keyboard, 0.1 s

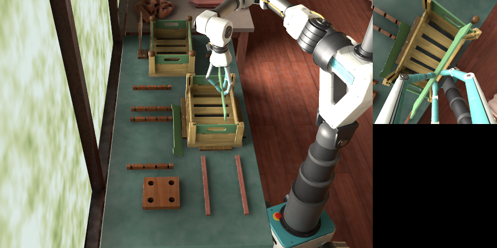R 173 1140 1346, 10 99 0, 99 -10 4, 17, tips 0 -5 198, 16 11 200, -17 11 200. Base. Camera 1328, 2 71 71, 100 -2 0

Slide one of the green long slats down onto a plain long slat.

> d14 f5 w6 x3
